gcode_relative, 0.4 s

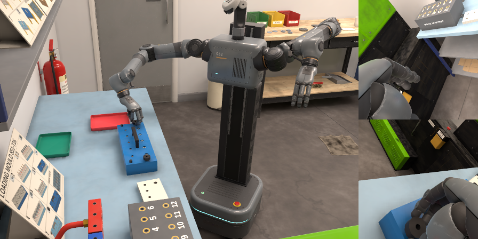R 520 -362 77, 1 0 -100, 28 96 0, 30, tips 16 24 123, 26 71 125, 6 70 125, -14 43 56. L 424 404 331, -1 0 -100, -100 -7 1, 96, tips 17 13 122, 29 -106 123, 6 -107 125, -18 -107 121. Base. Camera 1854 580 928, -79 -41 -46, -46 89 1

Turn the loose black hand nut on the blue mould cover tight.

T1 G91 G1 X-0.7 Y0.6 Z0.3 A-0.2 B0.1 C39.6 S29.3
T1 M100 (index) 0.1 -0.9 -0.4
